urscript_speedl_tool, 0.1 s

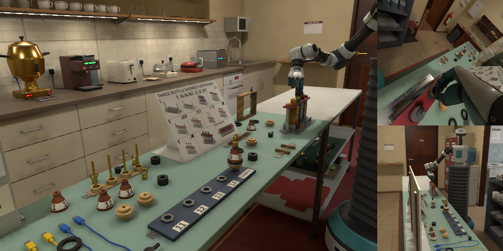R 561 281 1434, -2 100 -4, -31 -5 -95, 6, tips 15 36 125, 24 58 125, 6 56 126, -10 43 56, -22 42 51. Base. Camera 459, -1 29 96, 100 3 0

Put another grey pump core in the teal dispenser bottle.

speedl(in_tool([0.000, 0.000, 0.000, 0.00, 0.00, 0.00]), a=5)
rq_move(229)
set_thumb([0.000, -0.026, 0.001])
set_index([0.002, 0.021, -0.001])
set_middle([0.000, 0.020, 0.000])
set_ring([0.000, 0.000, 0.000])
set_little([0.000, 0.000, 0.000])
set_base([0.000, 0.000, 0.00])
